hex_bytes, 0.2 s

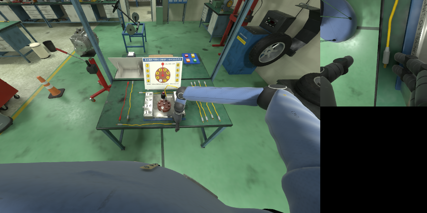R 137 862 443, 0 100 -7, -1 7 100, 89, tips 0 -57 176, 15 55 178, -15 55 178. Base. Head 20 53. Camera 1717, 0 80 60, 100 0 0

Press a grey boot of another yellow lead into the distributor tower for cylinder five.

7FD8078AE80080080069A800800800800800800800800800800800800800800
